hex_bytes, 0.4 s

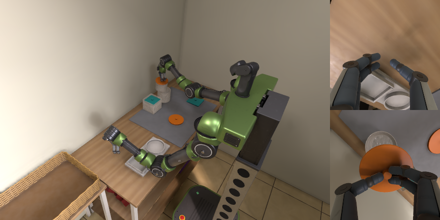R 18 975 1639, 0 100 0, 34 0 -94, 8, tips 0 -11 127, 12 16 130, -12 13 130. L -265 1124 957, 0 100 0, -1 0 100, 21, tips 0 20 145, 12 -18 146, -12 -18 146. Base. Camera 2009, 3 63 78, 100 -5 0

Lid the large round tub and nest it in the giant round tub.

84E7C6836800800800FFF8008008008007F17F5800800800800800800800800800D56800800800800800800800800800800800800
